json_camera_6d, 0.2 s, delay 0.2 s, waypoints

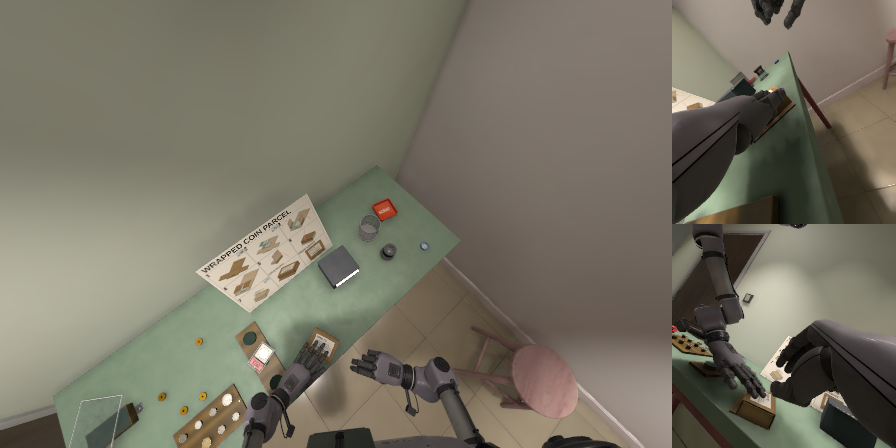R 69 460 730, -79 13 60, -55 -57 -61, 21, tips 15 28 124, 22 64 125, 5 64 125, -11 40 66, -27 37 59. L -104 542 844, 16 22 96, -62 78 -7, 35, tips 55 -104 75, 31 -148 91, 5 -159 94, -21 -149 92, -44 -123 85. Base. Camera 1834, 0 -41 -91
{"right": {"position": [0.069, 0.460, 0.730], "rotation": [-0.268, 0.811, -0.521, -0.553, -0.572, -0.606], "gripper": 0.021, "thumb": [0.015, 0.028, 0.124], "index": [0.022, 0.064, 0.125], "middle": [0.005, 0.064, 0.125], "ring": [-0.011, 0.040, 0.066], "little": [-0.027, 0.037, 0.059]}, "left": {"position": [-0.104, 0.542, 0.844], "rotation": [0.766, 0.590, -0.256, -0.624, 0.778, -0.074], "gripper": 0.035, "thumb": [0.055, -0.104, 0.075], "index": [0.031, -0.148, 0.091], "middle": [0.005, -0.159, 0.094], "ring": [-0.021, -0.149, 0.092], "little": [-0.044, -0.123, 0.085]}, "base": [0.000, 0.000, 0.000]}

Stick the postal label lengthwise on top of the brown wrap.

{"right": {"position": [0.069, 0.460, 0.732], "rotation": [-0.268, 0.811, -0.520, -0.553, -0.572, -0.606], "gripper": 0.021, "thumb": [0.015, 0.028, 0.124], "index": [0.022, 0.064, 0.125], "middle": [0.005, 0.064, 0.125], "ring": [-0.012, 0.041, 0.065], "little": [-0.027, 0.037, 0.059]}, "left": {"position": [-0.104, 0.547, 0.853], "rotation": [0.765, 0.589, -0.260, -0.630, 0.768, -0.113], "gripper": 0.020, "thumb": [0.056, -0.104, 0.075], "index": [0.030, -0.141, 0.100], "middle": [0.005, -0.150, 0.106], "ring": [-0.020, -0.144, 0.098], "little": [-0.044, -0.124, 0.084]}, "base": [0.000, 0.000, 0.000]}
